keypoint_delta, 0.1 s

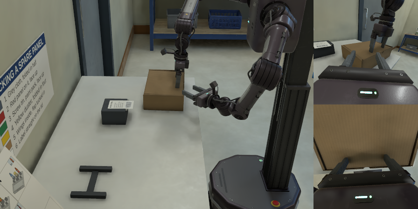R 104 819 1682, -9 100 1, 5 0 100, 110. L 153 792 1518, -67 0 74, 74 -1 67, 62. Base. Camera 1714, 0 50 87, 100 0 0

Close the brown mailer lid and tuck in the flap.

R500496500501499500501499500 L500495500500501500500501500 B500500500
